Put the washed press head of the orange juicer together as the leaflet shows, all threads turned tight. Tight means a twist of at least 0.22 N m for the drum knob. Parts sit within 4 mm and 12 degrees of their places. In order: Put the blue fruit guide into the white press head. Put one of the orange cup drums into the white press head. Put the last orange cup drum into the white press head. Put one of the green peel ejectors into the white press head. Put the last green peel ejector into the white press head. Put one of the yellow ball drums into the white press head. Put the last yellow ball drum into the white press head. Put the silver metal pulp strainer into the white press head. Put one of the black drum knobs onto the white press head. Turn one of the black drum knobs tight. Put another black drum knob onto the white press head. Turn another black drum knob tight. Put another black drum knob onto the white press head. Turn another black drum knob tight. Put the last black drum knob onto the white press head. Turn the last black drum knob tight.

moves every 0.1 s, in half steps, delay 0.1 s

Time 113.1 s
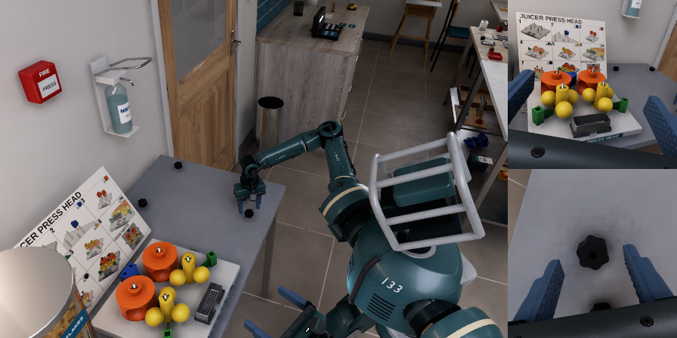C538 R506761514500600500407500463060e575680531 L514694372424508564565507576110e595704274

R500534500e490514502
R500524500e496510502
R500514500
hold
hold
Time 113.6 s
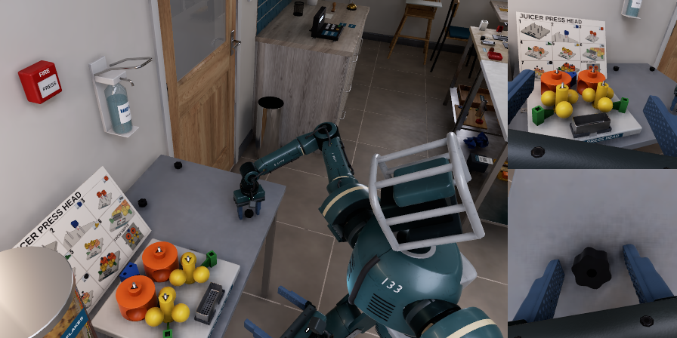C538 R506767514500600500407500463060e574682531 L514694372424508564565507576110e595705274

R500500500500500500460
R500500500500500500460
R500500500500500500460
R500500500500500500460
R500500500500500500460
hold
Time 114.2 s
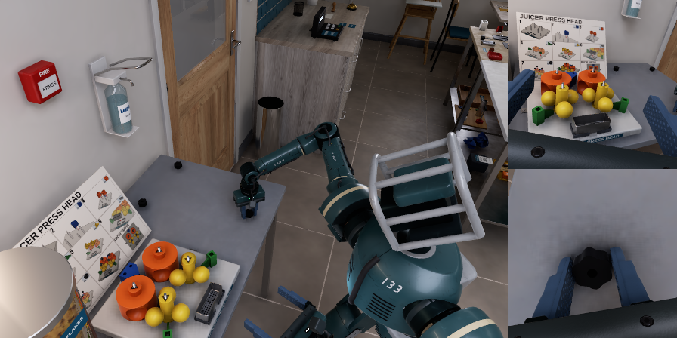C538 R506767514500600500407500463036e574682531 L514694372424508564565507576110e595704274

R500496500
R500476500
R500454500
R499438499
R499430499
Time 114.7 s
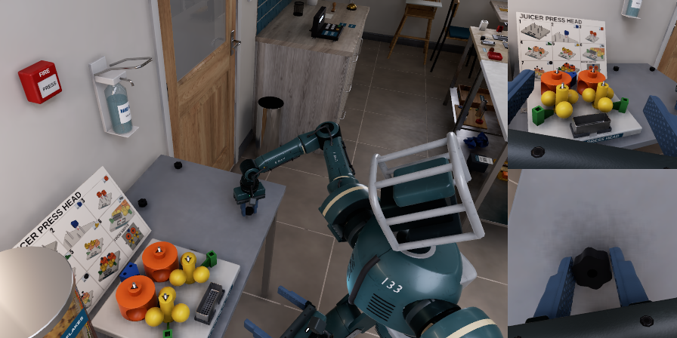C538 R506760515500600500407500463035e576681531 L514694372424508564565507576110e595705274

R499442499
R500462500
R499482501
hold
hold
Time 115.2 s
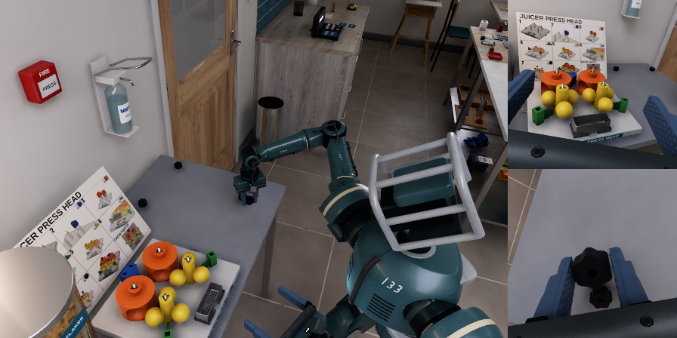C538 R506749515500600500407500463035e578679531 L514694372424508564565507576110e595705274

hold
R485488486500496500500
R466474471500488500500e468520502
R445468457500480500500
R429468442500476500500
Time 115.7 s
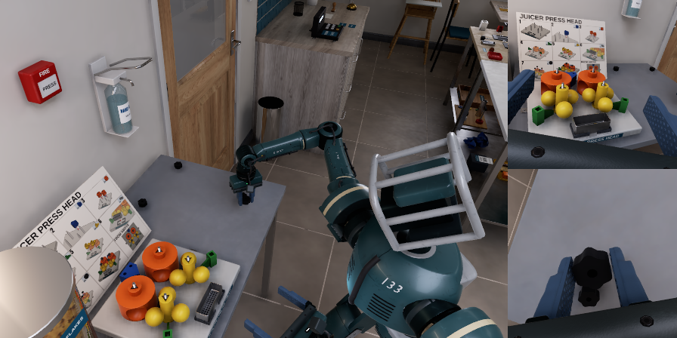C538 R500745509500600500411500455035e572683531 L514694372424508564565507576110e595705274

R424468432500474500500
R425470427500472500500
R428472425500470500500
R431474422500470500500
R434474419500470500500
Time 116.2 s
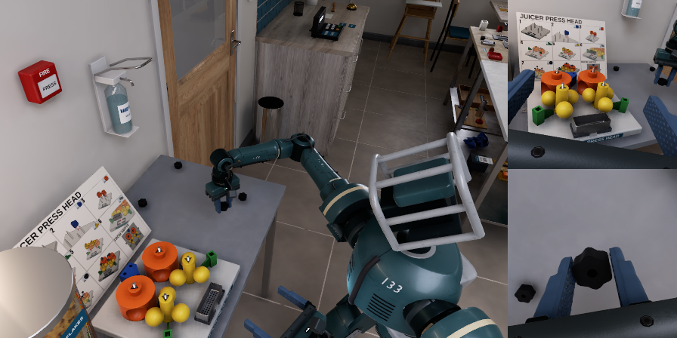C538 R480736489500600500426500433035e546694525 L514694372424508564565507576110e595705274

R436474416500470500500
R442474413500470500500e412518439
R445476410500470500500e421512435
R449476408499468501500e426502430
R452480405499468499500e434484430
